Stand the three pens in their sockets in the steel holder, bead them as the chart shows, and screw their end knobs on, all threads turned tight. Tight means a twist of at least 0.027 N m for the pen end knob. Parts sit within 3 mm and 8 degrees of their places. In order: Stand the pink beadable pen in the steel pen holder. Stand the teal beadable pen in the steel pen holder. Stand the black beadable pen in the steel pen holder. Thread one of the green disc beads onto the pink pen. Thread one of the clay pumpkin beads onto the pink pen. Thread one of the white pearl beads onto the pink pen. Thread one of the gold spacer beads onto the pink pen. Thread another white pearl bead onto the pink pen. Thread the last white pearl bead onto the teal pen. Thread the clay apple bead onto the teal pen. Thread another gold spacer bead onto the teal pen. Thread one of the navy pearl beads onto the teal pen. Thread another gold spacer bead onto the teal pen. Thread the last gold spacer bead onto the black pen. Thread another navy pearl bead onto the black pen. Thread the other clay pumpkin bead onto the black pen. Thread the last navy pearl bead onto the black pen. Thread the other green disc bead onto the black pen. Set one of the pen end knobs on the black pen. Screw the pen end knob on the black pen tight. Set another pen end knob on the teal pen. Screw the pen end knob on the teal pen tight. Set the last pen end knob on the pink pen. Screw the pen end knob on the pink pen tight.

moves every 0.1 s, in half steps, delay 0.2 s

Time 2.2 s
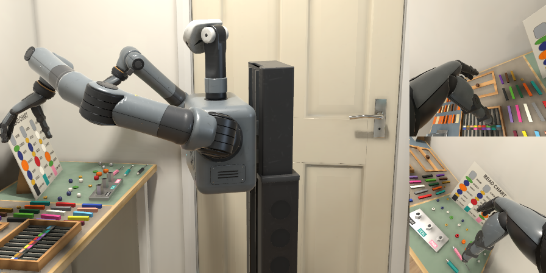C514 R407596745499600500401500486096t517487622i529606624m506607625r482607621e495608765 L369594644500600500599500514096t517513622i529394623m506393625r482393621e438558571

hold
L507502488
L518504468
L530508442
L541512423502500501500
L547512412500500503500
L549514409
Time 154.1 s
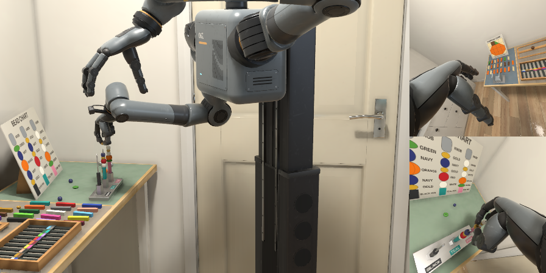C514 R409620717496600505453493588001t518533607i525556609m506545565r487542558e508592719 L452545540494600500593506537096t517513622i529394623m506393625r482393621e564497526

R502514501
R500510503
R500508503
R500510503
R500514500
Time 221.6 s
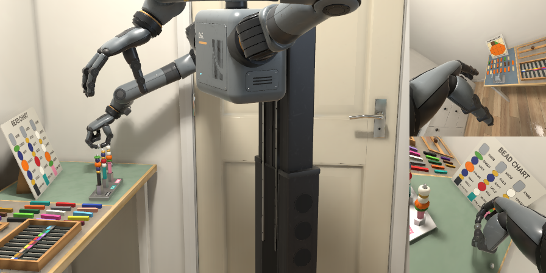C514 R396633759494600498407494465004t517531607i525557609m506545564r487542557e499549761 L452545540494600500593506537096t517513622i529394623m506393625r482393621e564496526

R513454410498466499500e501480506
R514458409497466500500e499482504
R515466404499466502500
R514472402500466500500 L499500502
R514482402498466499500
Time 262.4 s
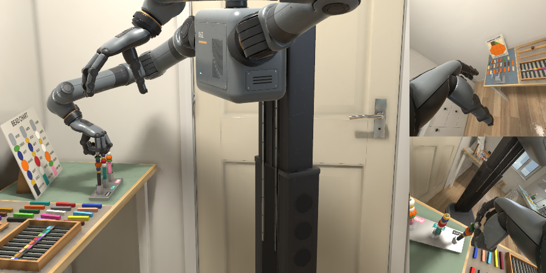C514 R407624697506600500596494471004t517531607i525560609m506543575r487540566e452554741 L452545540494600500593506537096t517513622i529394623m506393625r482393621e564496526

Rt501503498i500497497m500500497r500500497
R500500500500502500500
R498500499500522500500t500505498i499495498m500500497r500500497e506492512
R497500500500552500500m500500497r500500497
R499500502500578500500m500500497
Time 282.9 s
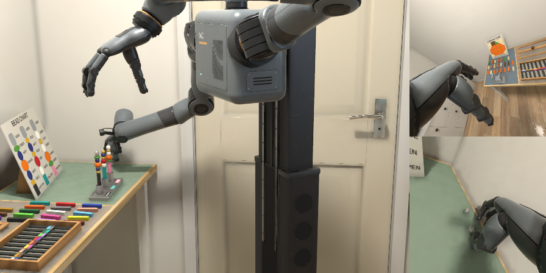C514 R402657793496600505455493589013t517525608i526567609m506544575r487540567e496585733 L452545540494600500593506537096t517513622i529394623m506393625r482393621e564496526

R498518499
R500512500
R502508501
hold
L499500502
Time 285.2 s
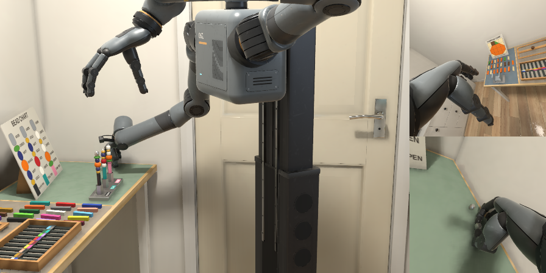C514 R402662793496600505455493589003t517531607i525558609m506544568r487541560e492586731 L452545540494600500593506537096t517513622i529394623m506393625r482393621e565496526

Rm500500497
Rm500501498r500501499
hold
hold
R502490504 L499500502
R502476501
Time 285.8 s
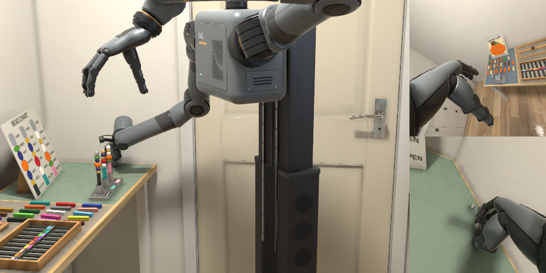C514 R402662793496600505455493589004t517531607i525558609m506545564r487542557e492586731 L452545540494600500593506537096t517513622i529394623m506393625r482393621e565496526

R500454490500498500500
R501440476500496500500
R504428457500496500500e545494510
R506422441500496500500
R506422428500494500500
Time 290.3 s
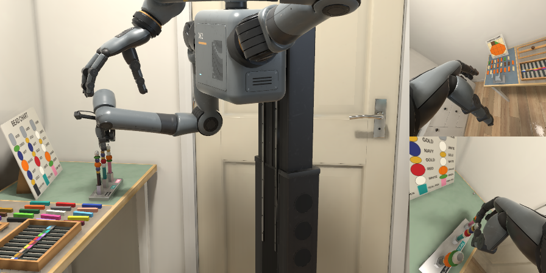C514 R409624716497600507488493599005t517530607i525559609m506545563r486543557e500597705 L452545540494600500593506537096t517513622i529394623m506393625r482393621e565496527

Rt500495500i500504500
Rt500497500i500505500m500499502r500499502
Rt500501500m500500506r500498505 L500500500
Rm500501507r500497507
R500500500500496500500m500500506r500498507 L501500498
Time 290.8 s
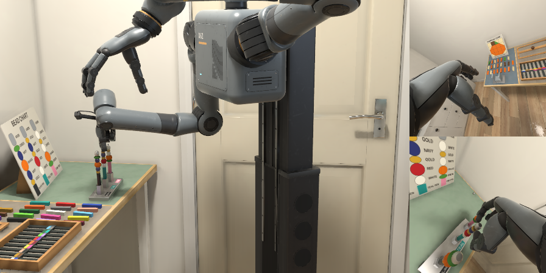C514 R409624716498600507488493599012t517525607i525564609m506544564r486543558e501597705 L452545540494600500593506537096t517513622i529394623m506393625r482393621e564496526

R499500502500470500500m500500505
R498500503500438500500m500499504r500500503e554480564
R499500507500412500500m500500504 L500498503
R499500507499398502500e577442605 L502498504
R498498503497390500500m500500501
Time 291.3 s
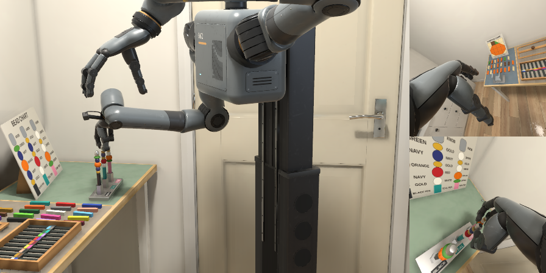C514 R409624716496600506457493590010t517528607i526565609m506544573r487540566e506595712 L452545540494600500593505537096t517513622i529394623m506393625r482393621e564496526

R497498500497388500500e549408615
R495498496499388502500
R494498495499390502500e490372622
R495498496497406500500e458364610
R498498499497420500500 L500500500
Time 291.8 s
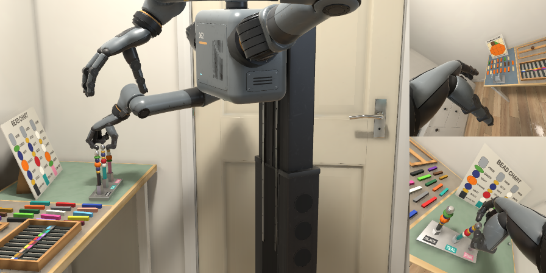C514 R408625717494600500400494508010t517528607i526565609m506544575r487540566e520574742 L452545540494600500593506537096t517513622i529394623m506393625r482393621e564496526

R497498500497426500500e423368564
R497498498497436500500e422388540
R497498498497446500500e425414520
R498498499500448500500e448456507
R497496498500448500500e477516497
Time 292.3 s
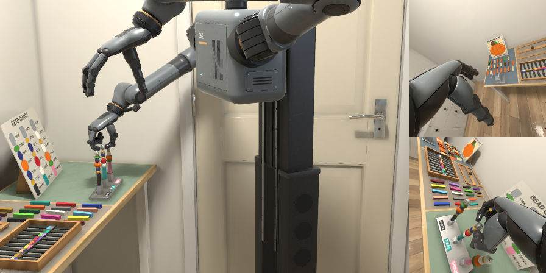C514 R407624716496600496420494441010t517528607i526565609m506544575r487540566e503539763 L452545540494600500593506537096t517513622i529394623m506393625r482393621e564496526

R500496497498438499500e480554489
R501496496498418499500 L500498503
R501496493498402499500
R501498493498394499500
R498498493500390497500 L498502496
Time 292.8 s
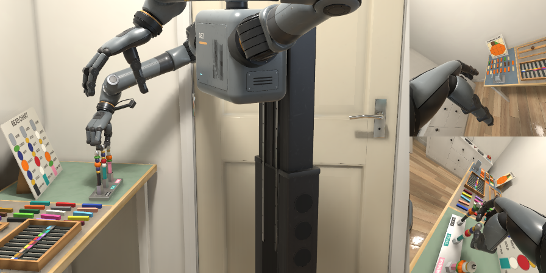C514 R407624715499600494471494405010t517528607i526565609m506544575r487540566e493542762 L453545540494600500593506537096t517513622i529394623m506393625r482393621e564496526

R501498496501390498500
R504498498501390498500
R506498499501390498500
R503498502503396500500e432502464 L502498501
R503500502503410500500e440478475
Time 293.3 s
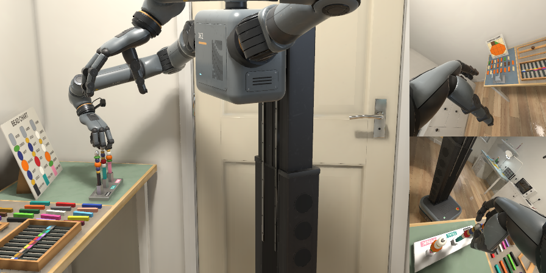C514 R408624714505600496568494427010t517528607i526565609m506544575r487540566e469551753 L452545540494600500593506537096t517513622i529394623m506393625r482393621e564496526

R502498504503434500500e456470485 L499500502
R502498504503466500500
hold
hold
hold
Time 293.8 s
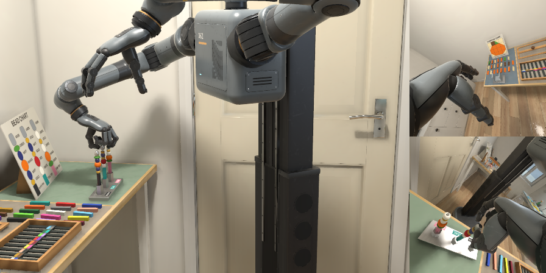C514 R409624715506600500598494479010t517528607i526565609m506544575r487540566e456547748 L452545540494600500593506537096t517513622i529394623m506393625r482393621e564496526

hold
hold
R498500496 L502500497
R499500494
hold
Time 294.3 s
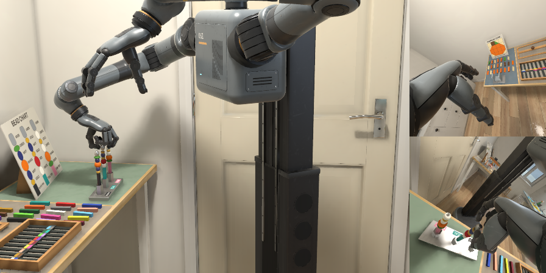C514 R409624715506600501598494479010t517528607i526565609m506544575r487540566e456547748 L452545540494600500593506537096t517513622i529394623m506393625r482393621e564496526

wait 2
R498500499
R497502498t500502501i500497500
Rt500504501i499495500 L500500500
Rt500504500i499495499
Ri499494500
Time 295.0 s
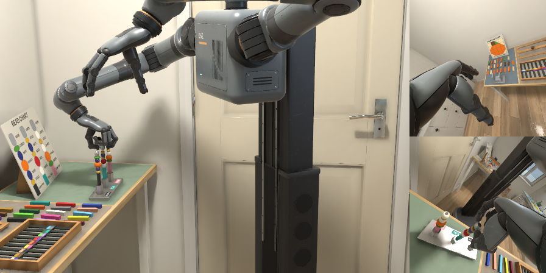C514 R408624714506600501598494479010t517528607i526565609m506544575r487540566e456548747 L452545540494600500593506537096t517513622i529394623m506393625r482393621e565496527

Rt500499500i500497500
Rt501499499i500498499
Rt501502498i500497497m500500497r500500497
Rt501505497
Rt501506498i500495498m500500497r500500497
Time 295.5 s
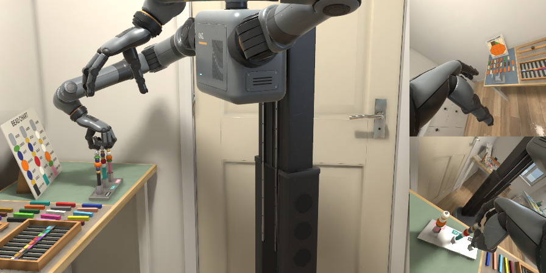C514 R408624714506600501598494479005t517530608i525559609m506544575r487540566e456548747 L452545540494600500593506537096t517513622i529394623m506393625r482393621e565496527

Rm500500497r500500497e508514499 L499500502
Rm500500497r500500497e515530497
Rm500500497r500500497e518538494
Rt501505499m500500497r500500497e519542489
R499500502502520501500m500500497
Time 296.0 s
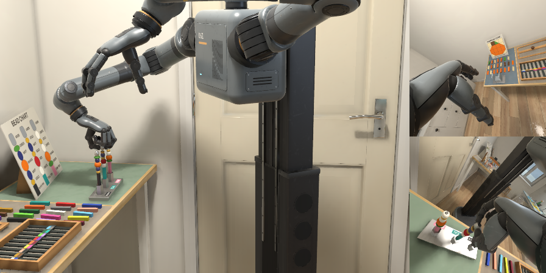C514 R408624714506600500598494479003t517531607i525558609m506544570r487540562e457551747 L452545540494600500593506537096t517513622i529394623m506393625r482393621e564496526

R499500502502550501500m500500497r500501498
R498500503500576500500
R496500505499598502500t501505498m500500497r500501498
R498500506499608502500
R498500506498610499500
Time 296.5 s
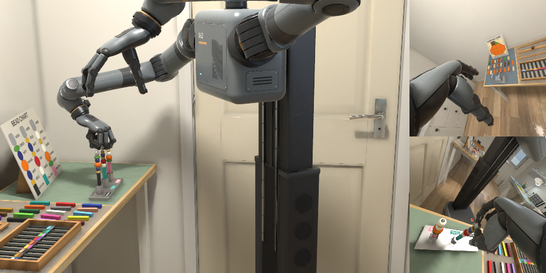C514 R408624714505600499585495447003t517531607i525558609m506544566r487541558e464557748 L452545540494600500593506537096t517513622i529394623m506393625r482393621e564496526

R498500506497610500500m500501499r500502499
R498500503499612502500e606490531 L501500498
R498498503500610503500
R499500504500612503500
R500500503499604502500
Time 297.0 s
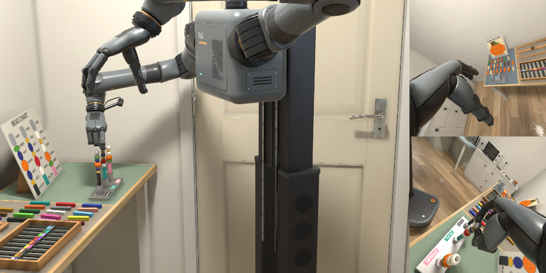C514 R407624715501600495496495400003t517532607i525558609m506545563r486543556e488555757 L452545540494600500593506537096t517513622i529394623m506393625r482393621e564496526

R502500501499590502500e579510491
R500500500500584503500e579546468
R500498497499584504500
R501496496499586504500e570610405
R501496496500592503500 L501500498
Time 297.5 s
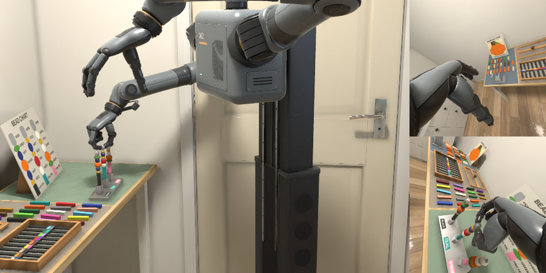C514 R407624717496600496417495444003t517532607i525558609m506545563r486543556e512558756 L452545540494600500593506537096t517513622i529394623m506393625r482393621e564496526

R502498497500602503500
R502498497502608501500
R502500494500612500500e472570388
R503500492500610500500e442542444
R502500497501610498500e420534462
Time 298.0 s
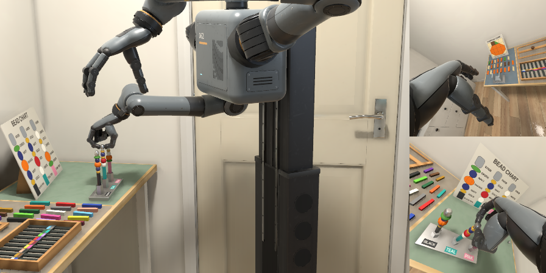C514 R408624717493600500406493532003t517532607i525558609m506545563r486543556e523587722 L453545540494600500593506537096t517513622i529394623m506393625r482393621e564496526

R502500497501604498500e408528468
R501498496503588500500e415520468 L498500503
R501496496503564500500t501502499i500497498
R501496496501532498500t500501500i500499500
R500498497t500499500i500501500
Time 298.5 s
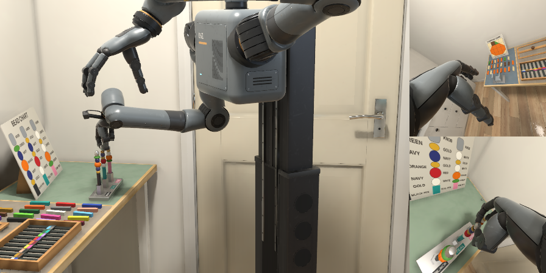C514 R409624717495600505474494596003t517532607i525558609m506545563r486543556e504596711 L452545540494600500593506537096t517513622i529394623m506393625r482393621e564496526

Rt500498500i500502500
Rt500498500i500502500
Rt500497500i500503499
Rt500496500i500504500
Rt501498500i501504500m500499505r500498504
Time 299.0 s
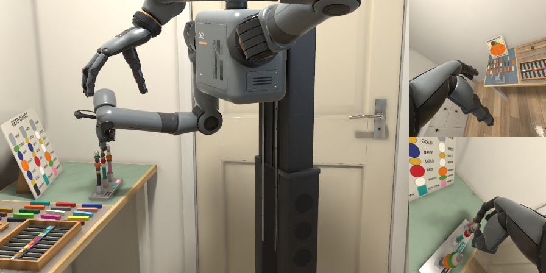C514 R409624716496600506488493599007t516529607i525560609m506545563r486543556e500597707 L452545540494600500593506537096t517513622i529394623m506393625r482393621e564496526

Rt501500500m500500506r500497506
R501500498m500500506r500498507 L503498500
R500500500500480500500m500500506r500499506e516494525
R498500503500438500500m500500505r500500505
R496498505500404500500m500499505
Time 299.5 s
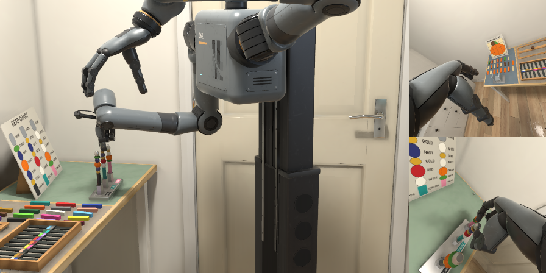C514 R409624716496600507488493599011t517527607i526565609m506545568r487541562e500597707 L452545540494600500593506537096t517513622i529394623m506393625r482393621e564496526

R498498506500388500500e581434613 L500498503
R498498503500384500500
R496498499499382502500e548396623
R494498495499386502500 L500502497
R494498495499396502500
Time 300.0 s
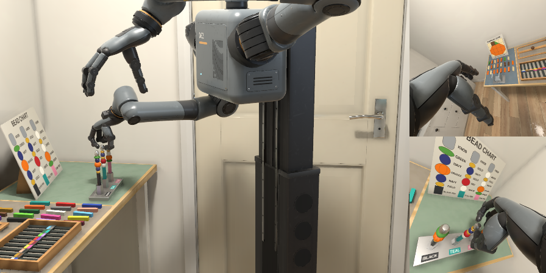C514 R408624717494600503417493556010t517528607i526565609m506544575r487541566e517583732 L452545540494600500593506537096t517513622i529394623m506393625r482393621e564496526

R495496496496406502500
R497496498497426500500 L500500500
R498498499499448502500e454416542
R498498499499460502500e461442523
R500498500498462499500e447428522
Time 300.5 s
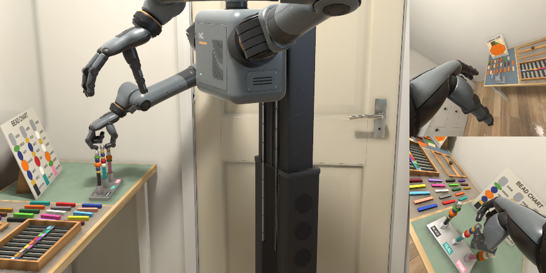C514 R407624716494600497406494468010t517528607i526565609m506544575r487541566e511550759 L452545540494600500593506537096t517513622i529394623m506393625r482393621e564496526

R501500498498460499500
R500502500500460500500e416398510
R499502502500462500500e439442500 L498500503
R498498499500462500500e484512498
R501496496498462499500
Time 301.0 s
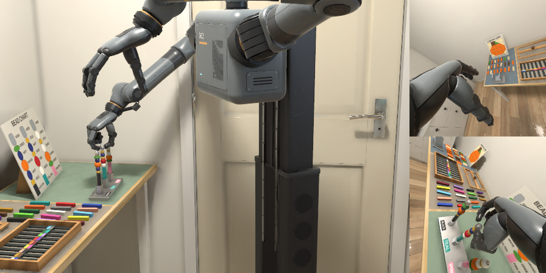C514 R407624716495600495422493437010t517528607i526565609m506544575r487541566e494528764 L453545540494600500593506537096t517513622i529394623m506393625r482393621e565496527

R504498495498462499500
R504500495500460497500
R501500496500456497500
R500500497500432500500
R501500496500402500500 L500502497
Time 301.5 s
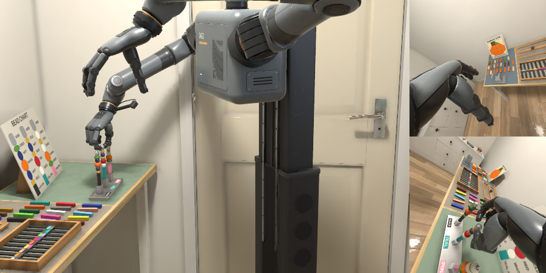C514 R407624715498600494453494412010t517528607i526565609m506544575r487541566e492536763 L453545540494600500593506537096t517513622i529394623m506393625r482393621e564496526

R502500494500388500500
R501498496501382498500
R502500497501384498500e404520457
R504500498503384500500
R504498501503388500500
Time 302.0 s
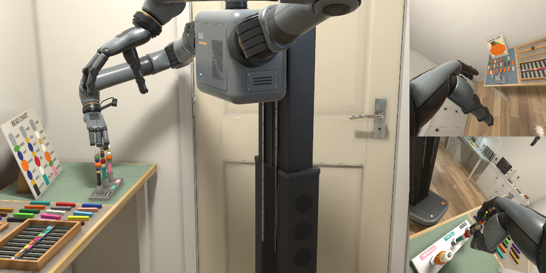C514 R408624714503600494540494408010t517528607i526565609m506544575r487541566e473547756 L452545540494600500593506537096t517513622i529394623m506393625r482393621e565496526

R505498504503398500500e444494468 L500498500
R503500505503436500500
R500500503503478500500
R502502501
hold
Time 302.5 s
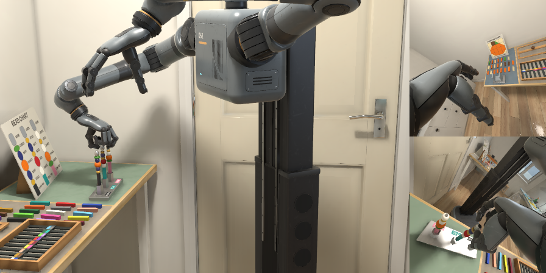C514 R409623714506600500597494477010t517528607i526565609m506544575r487541566e457548748 L452545540494600500593506537096t517513622i529394623m506393625r482393621e564496526

R500500500500500500500
L500500500
R500500497
R498502493 L501500498
R496504492t500505500i499495500
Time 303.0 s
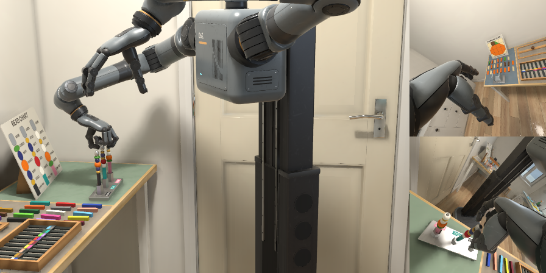C514 R409624714506600500597494479010t517528607i526565609m506544575r487541566e457548747 L452545540494600500593506537096t517513622i529394623m506393625r482393621e564496526

R498502496500500503500
Ri499495500e498492503
R500500500500500500500i499495499
Rt500498500i500499499
Rt501500499i500497498m500500498r500500499
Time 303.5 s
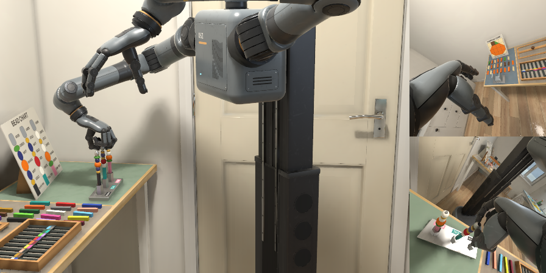C514 R408624713505600501598495478004t517532607i525561609m506544575r487541566e456548747 L452545540494600500593506537096t517513622i529394623m506393625r482393621e564496526

Rt501503498i500496497m500500497r500500497
Ri500496498
Rt501505498i500495498m500500497r500500497
Ri500496499m500500497r500500497e511524496
Rm500500497e518540494
